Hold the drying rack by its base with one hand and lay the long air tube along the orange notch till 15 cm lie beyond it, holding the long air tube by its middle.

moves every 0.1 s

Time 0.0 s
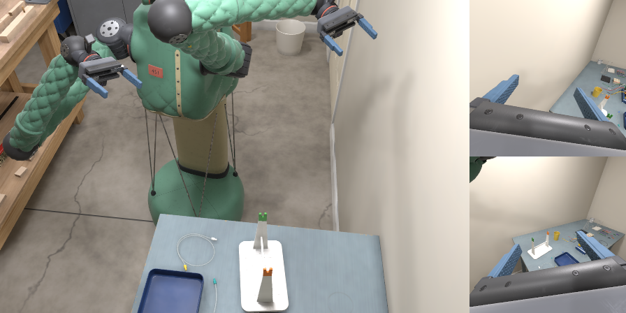C546 R424688495573515434439470426110e308777535 L590674530549519415413518454110e461641512

R500499501500500500497 L500499502500500500495
R503503498501502500500 L498502496500502500500
R507510493503506499491 L495507488501506500485
R511519487506510498500 L491513478502510500500
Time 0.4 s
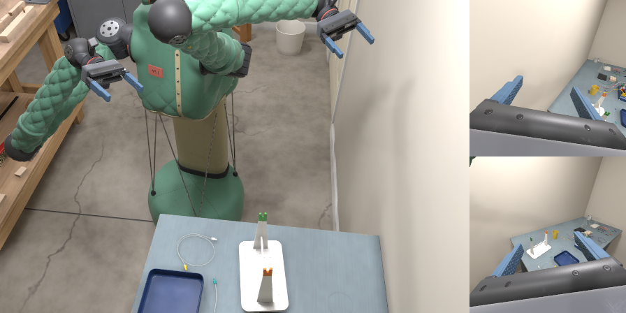C546 R426691493570516430435473429101e309778534 L589676526544520413411519459095e461642511

R515526482508513498493 L488518471503513500491e494509494
R517531480508515498500 L485521466504516500500e495509493
R518532479509516498494 L484522465504517500491e497510492
R518532479509516498500 L484522466503516500500e496502500
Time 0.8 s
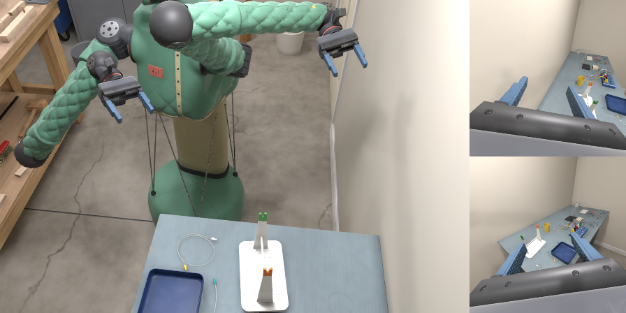C546 R433704483554524420421484441088e318782530 L583685512525525406404520480077e462644509

R517531480509516498494 L484522467503516500490e496491510
R516531481509516498500 L484521468503517500500e498485515
R516531482509516498494 L484521469504516500491e502481520
R516531481509516498500 L484522470504516500500e505484515
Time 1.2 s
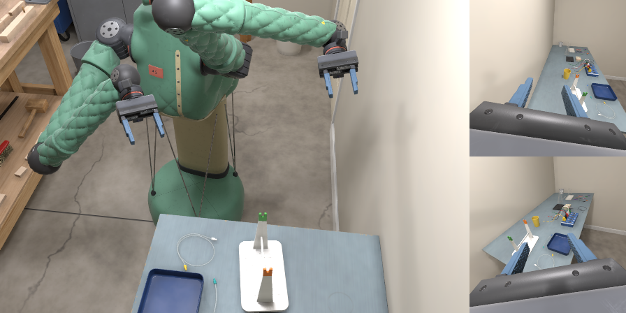C546 R441718474536534413409493460076e330786525 L577695497502530404402521504058e463637516

R517531481509516498494e518496491 L483522469504517500493e510483514
R517532481509516498500e504479489 L485524470504516500500e514489508
R516531481509516498494e499469487 L484523470503516499494e518487510
R516532481509515498500e503469487 L484524471504516500500e520493503
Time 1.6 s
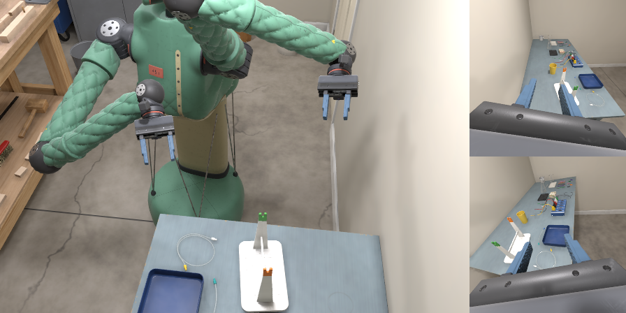C546 R448732466517544412402500481064e335779520 L571706483481534408406520527045e470629522

R516531482509515498494e507468486 L485524472504516500494e518503490
R516532482509516498500e511468486 L486525472504516500500e516512480
R516531482509516497493e515469486 L486526473504516500494e522505489
R517532482510516497500e518470486 L486526474503516500500e525501493
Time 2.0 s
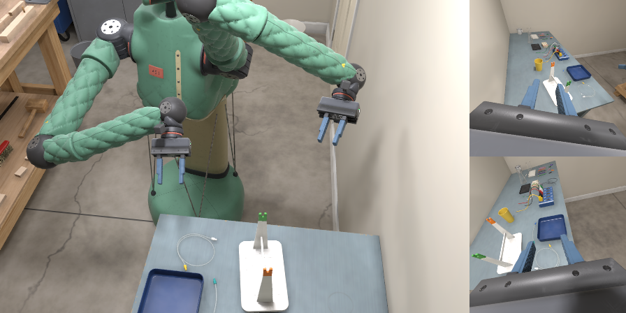C546 R455746457499555417400504505051e340765514 L565717471460539417415518550033e478630519

R517531484510515498494e521471487 L486525475503516499494e522508486
R517530485509515498500e524473488 L487525476503516499500e523510484
R517531483509515497494e526474488 L486525475504516500494e528507489
R517531484509515497500e529476489 L487525475504516500500e525511485
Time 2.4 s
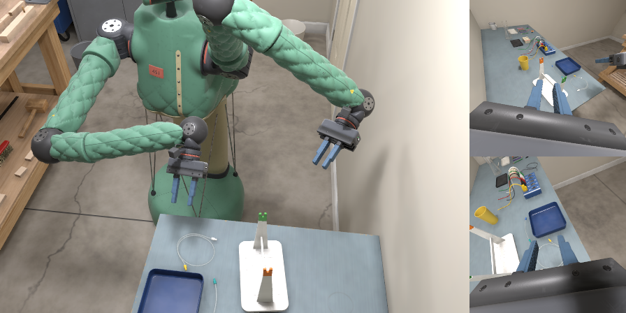C546 R463760449483566427404505527039e350752509 L560729460442543431429515569021e489630516

R518531484509516498494e532478490 L487526475504516500494
R517531483509516498500e534478491 L487526474503516500500
R517531483510515497494e535480492 L487526475503516500495e525518481
R517530485509514497500e536481494 L487525476503516499500e528515485
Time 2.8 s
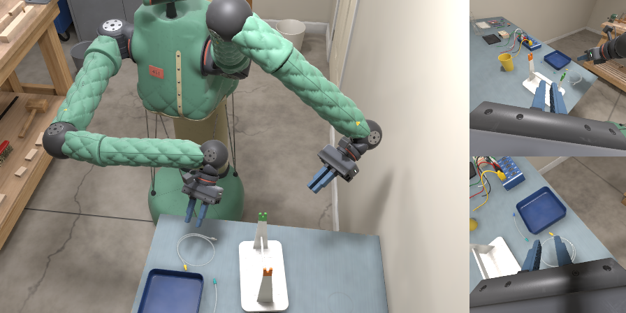C546 R470774442470576442413503549027e363742505 L554741448428546449447511584010e497637509

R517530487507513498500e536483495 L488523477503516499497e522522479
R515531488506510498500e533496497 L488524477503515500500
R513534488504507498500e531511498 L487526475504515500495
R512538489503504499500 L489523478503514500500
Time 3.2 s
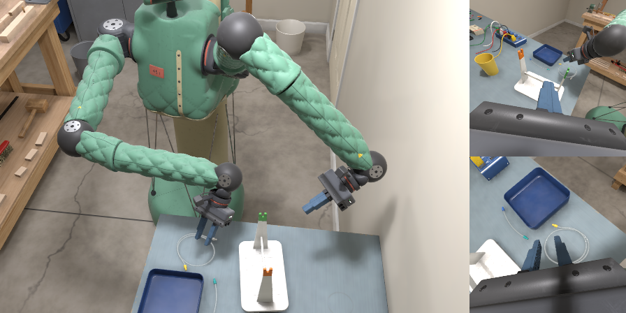C546 R477789436464580453421500561027e376739504 L550752437418549469468506595000e503645501

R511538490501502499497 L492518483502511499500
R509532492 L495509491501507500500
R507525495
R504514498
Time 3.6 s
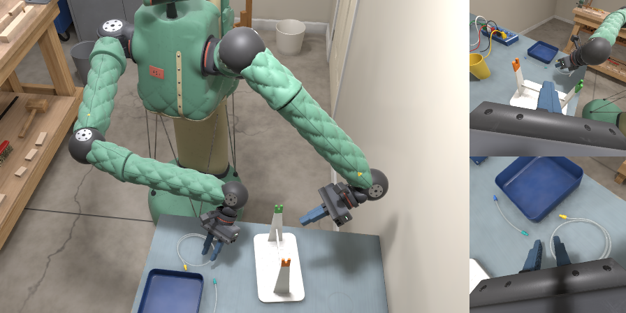C546 R481802432464581454421500562024e382746504 L548756433416549477476505597000e505652496

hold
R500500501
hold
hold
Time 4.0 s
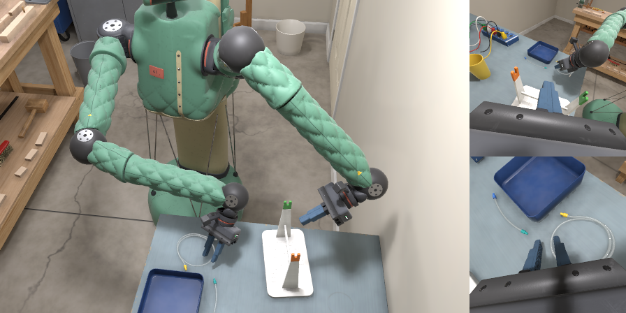C546 R481803432464581453421500562024e383747504 L548756433416549477476505597000e505652496

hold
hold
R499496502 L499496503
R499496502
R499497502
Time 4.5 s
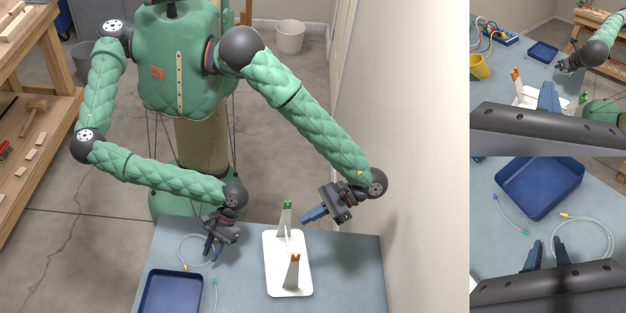C546 R481803432464581453421500561024e383747504 L548756434416549477476505597000e505651496

hold
L500498501
R500498502500500500497
R500499502
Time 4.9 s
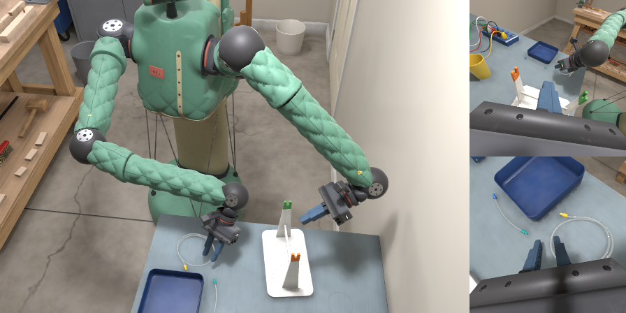C546 R481803432464581453421500561023e383747504 L548756434416549477476505597000e505651496

R499501502
R499503501
R500504501
R500504502
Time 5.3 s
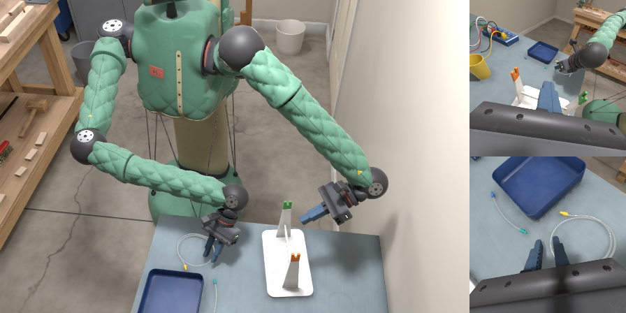C546 R481805432464581453421500561021e383748504 L548756434416549477476505597000e505651496

R500503502
R499503502
R500503502
R499504502
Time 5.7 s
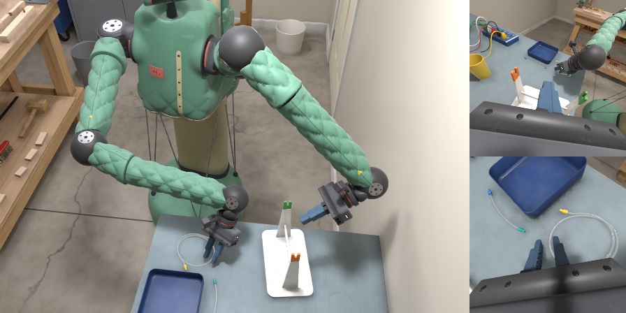C546 R481807433464581453421500561021e383749504 L548756434416549477476505597000e505651496

R500503502
R499503501
R500502501
R499502501
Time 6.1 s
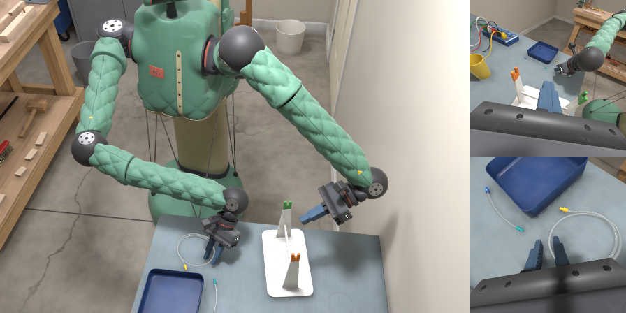C546 R481809433464581454421500561021e383750504 L548756434416549477476505597000e505651496

R500502502
R499502501
R499502501
R499498501
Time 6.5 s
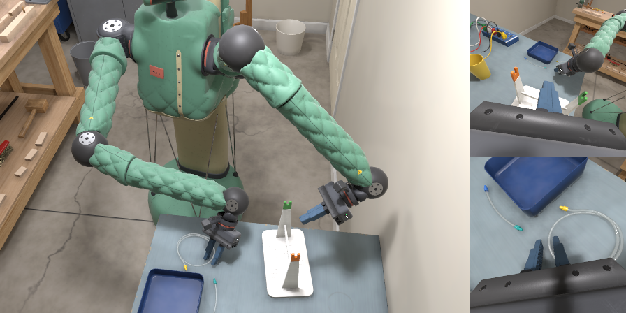C546 R481810433464581453421500561021e384751505 L548756434416549477476505597000e505651496

hold
hold
hold
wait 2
R500498501500500500479
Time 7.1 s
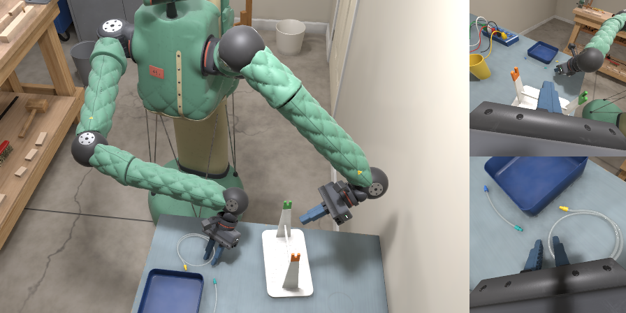C546 R481810433464581454421500561021e383751504 L548756434416549477476505597000e505651496

hold
hold
hold
hold
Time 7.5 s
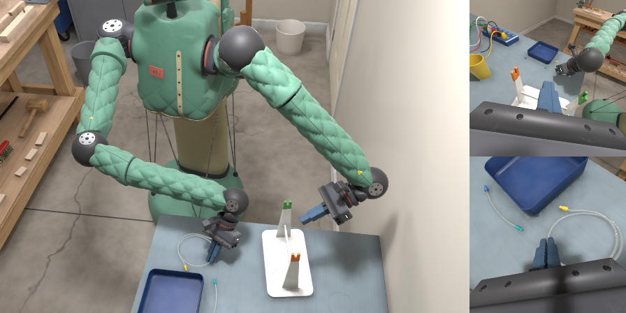C546 R481809433464581454421500561002e384751504 L548756434416549477476505597000e505651496

hold
R499489501
R499479502
R499468502
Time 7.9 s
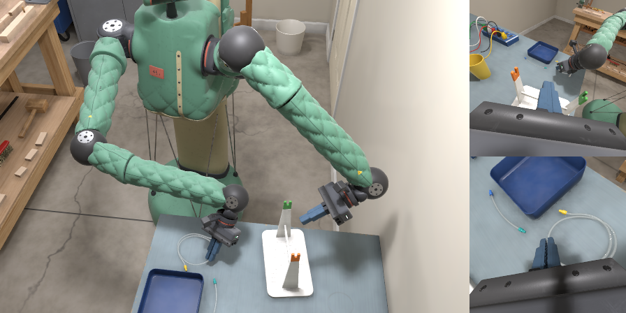C546 R481804433464581454421500561002e383749504 L548756434416549477476505597000e505651496

R500462502
R500458501
R501458501
R502457500499498499500
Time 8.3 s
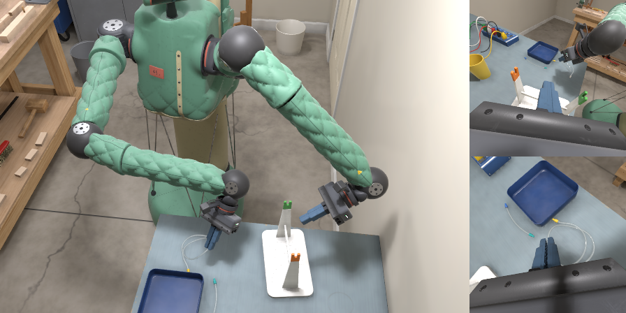C546 R481788433464581453421500561002e383740504 L548756434416549477476505597000e505651496

R504456499499496498500
R506453498498494496500
R509453497497493495500
R512452496497491494500
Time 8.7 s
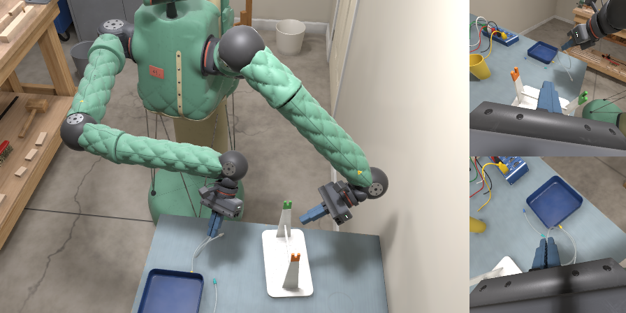C546 R485769431473581448416507554002e381731503 L548756434416549477476505597000e505651496

R514450495496489493500
R515449495496487492500
R516451495496487492500 L500500501
R519455494496487492500 L502509499501502497500
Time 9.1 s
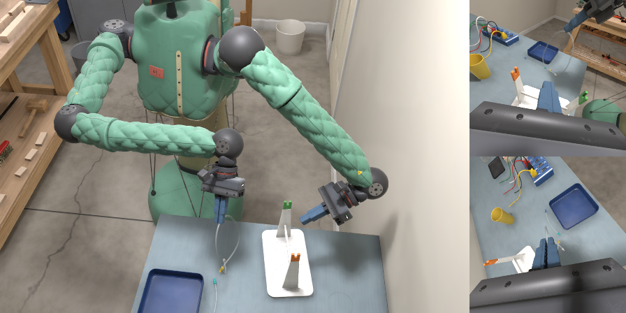C546 R492749429492580441409519537002e378723504 L548756434416549477476505597000e505652496

R522462494496488492500 L506521497502505494500
R526471492497489492500 L510535494503507490500
R529479490497489492500 L513544492503509488500
R533487489497489492500 L513549491503510487500
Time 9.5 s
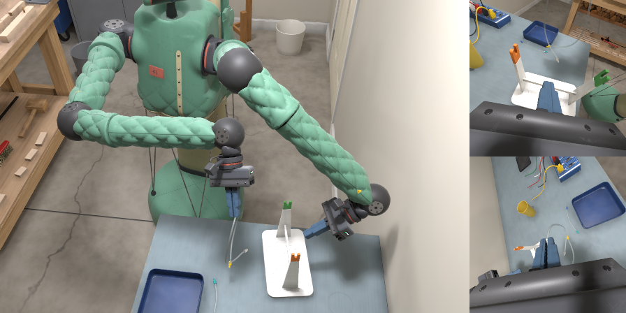C546 R503738425511578438407530521002e381721504 L553772430422562489488503599000e504663488

R534494488498489492500 L512548492503509487500e505542477
R537499489499489493500 L508544494503507489500e513532484
R538501489498490493500 L505540497502505492500e513529486
R540503489498490493500 L499537499501503495500e512527488
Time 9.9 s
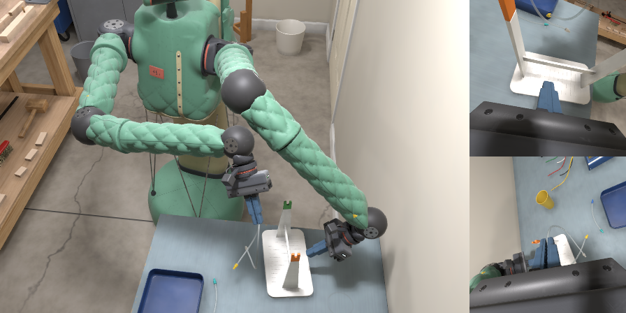C546 R519739419528575440408539507002e390724504 L556792428430572499498500600000e506674482

R538503488499490493500 L494535500e511526489
R531503490499492494500 L494528500e514520492
R523501493499494495500 L494519501500500499500e512517493
R512500497499497497500 L496508501
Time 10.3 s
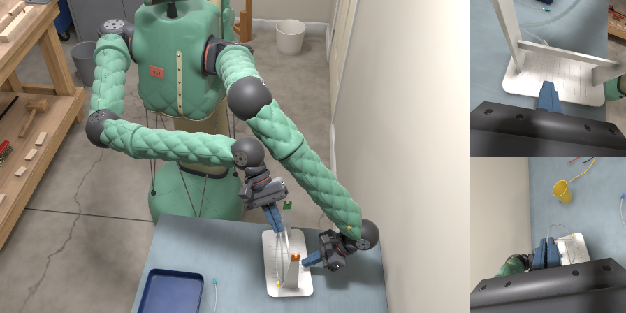C546 R531740414539572443411546497002e400728505 L554803427431573500499500600000e510678481

hold
hold
hold
hold
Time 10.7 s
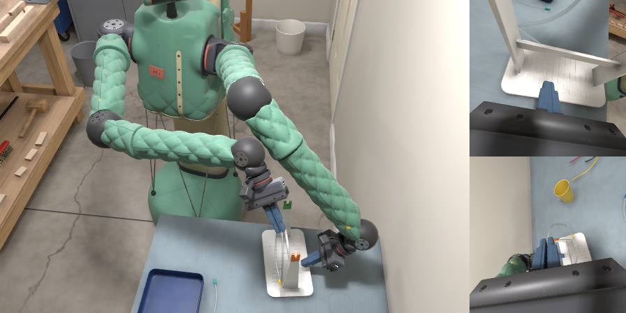C546 R532740415540572443412547497002e401729505 L554803427432573499499500600000e510679480

hold
hold
R499498502 L499498501
R499498502 L499498501
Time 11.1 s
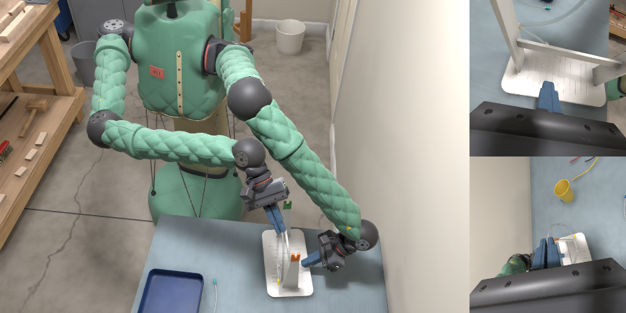C546 R532740415540572443412547497002e401729505 L554803427431573499499500600000e510679480

hold
hold
hold
hold
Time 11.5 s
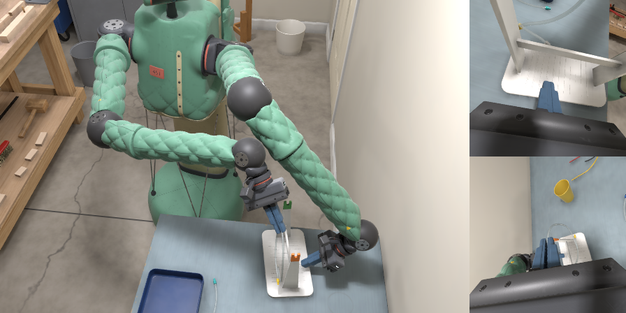C546 R532740414540572443412547497002e401729505 L554803427431573499499500600000e510679480

hold
hold
hold
hold
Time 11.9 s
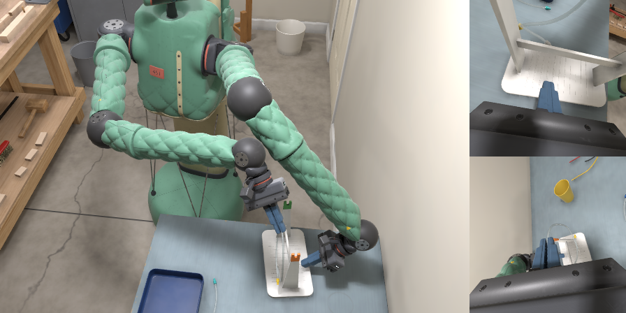C546 R532740414540572443412547497002e401729505 L554803427431573499499500600000e510679480

L499499501
L499503501
L499507501
L500507501
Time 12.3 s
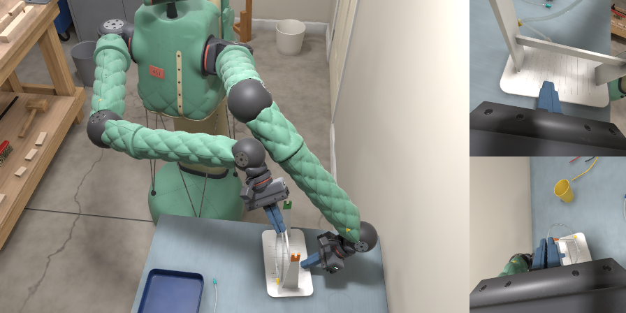C546 R532740414540572443412547497002e401729505 L554806427431573499499500600000e510680480

L500505502
hold
L499500502
hold
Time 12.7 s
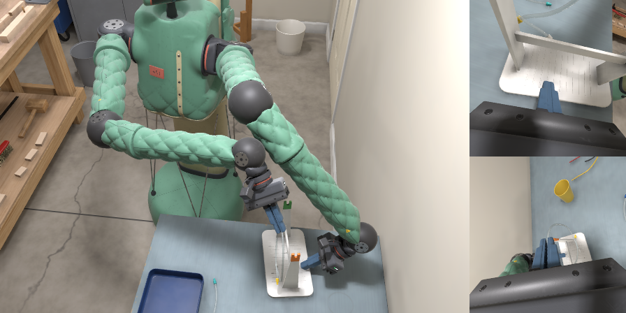C546 R532740415540572443412547497002e401729505 L554806427431573499499500600000e511681480

hold
R503503502500500497500
R507508502500500493500 L499501502
R512514502500500490500
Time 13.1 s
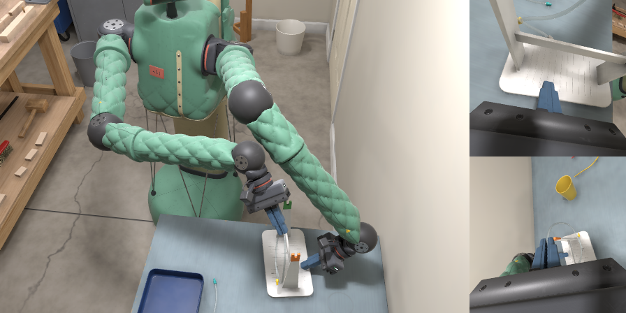C546 R534743415544569443415552497002e401732505 L554806427431573499499500600000e511681479

R515517502500500488500
R517519503500500488500
R516519503500500488500
R512518502500499491500
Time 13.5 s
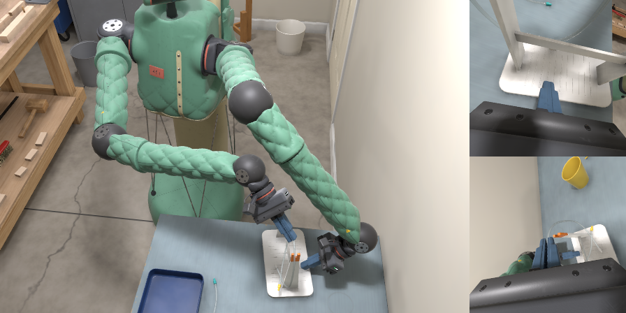C546 R541752415555561443424565497002e401743505 L554806427431573499499500600000e511681479

R506516502500500494500 L499500502
R502513502500500497500
R500510502
R499510501
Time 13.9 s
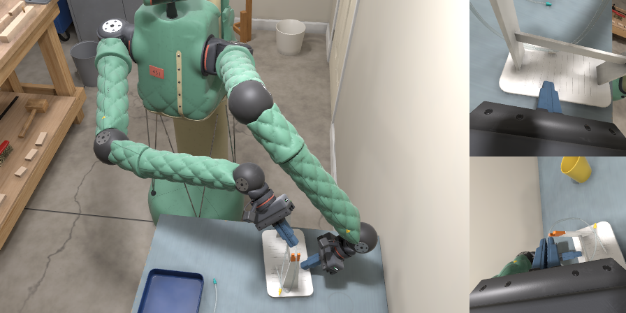C546 R542758415557559443427568497002e401749506 L554806427431573499499500600000e511681480

R499513501
R499513501
R499512502
R499507502
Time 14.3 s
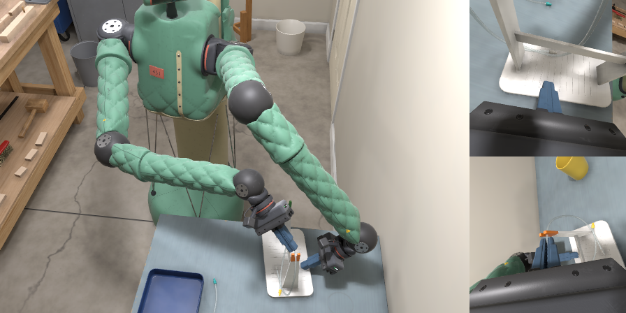C546 R542764415557559443427568497002e401753506 L554806427431573499499500600000e511681480

L499501502
hold
hold
L499500502
R499499504499498501500
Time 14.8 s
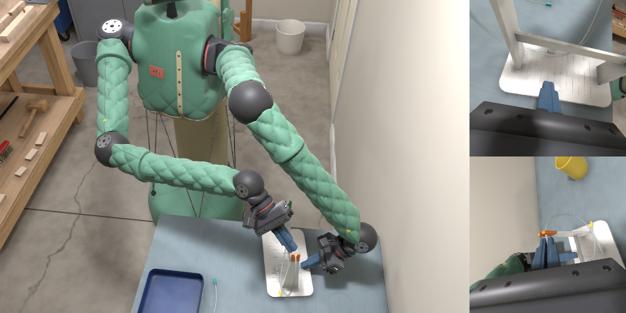C546 R542764415557559443427568497002e401753506 L554806427431573499499500600000e511681479

R497500508498496503500 L499501502
R495501512496493505500
R494502517495490507500
R492504519494488508500 L499500502
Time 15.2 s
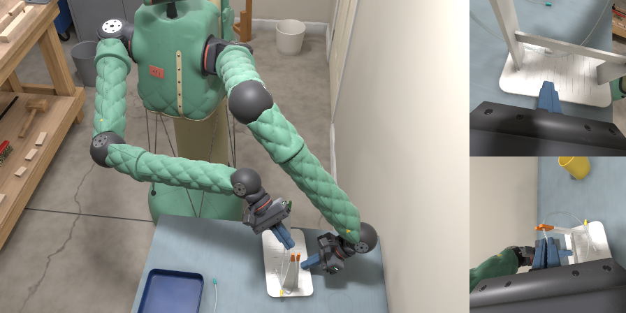C546 R540765419559560446423563487002e397753506 L554806427431573499499500600000e511681479

R489505520493488508500
R487506519493488508500
R485508518493489508500 L499501502
R485509517493489508500
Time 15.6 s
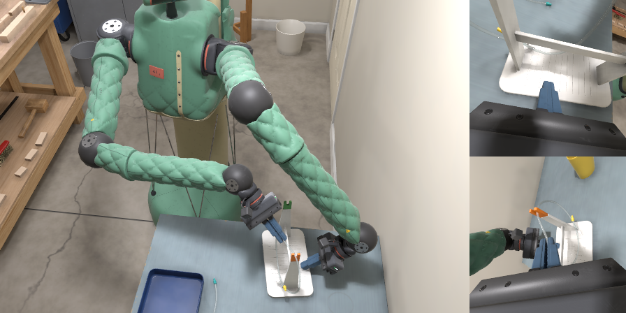C546 R535768427560562449420551467002e387752505 L554806427431573499499500600000e511681479

R483511516492489508500
R482512514492489508500
R481512512492489507500
R483512510492490506500
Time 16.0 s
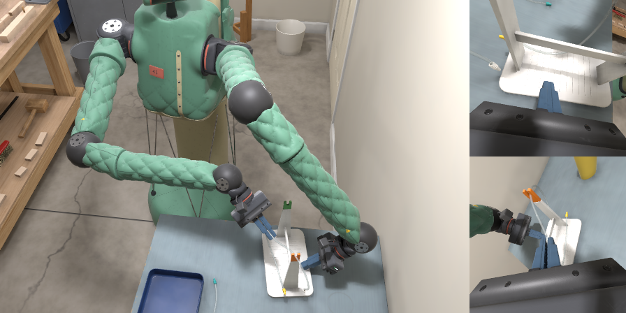C546 R528774432561562451422537450002e377752505 L554806427431573499499500600000e511681479

R486509508494492505500
R491506506496495504500 L499500502
hold
L499501502
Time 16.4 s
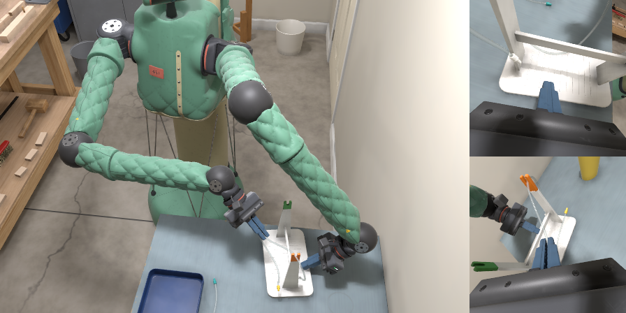C546 R524777434562563452425529441002e372752505 L554806427431573499499500600000e511681479

R499498501
hold
L499500502
hold
